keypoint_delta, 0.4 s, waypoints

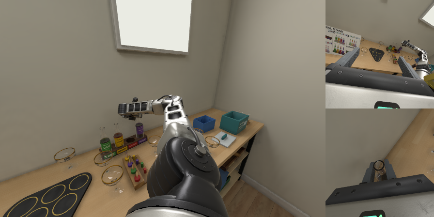R -176 327 722, 17 54 82, 98 0 -20, 27. L -341 -23 -272, -38 33 87, 87 -19 45, 110. Base. Head -80 21. Camera 545, 0 35 94, 100 0 0

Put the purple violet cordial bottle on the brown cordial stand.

R499525499527499496474499506 L500500500 B500500500
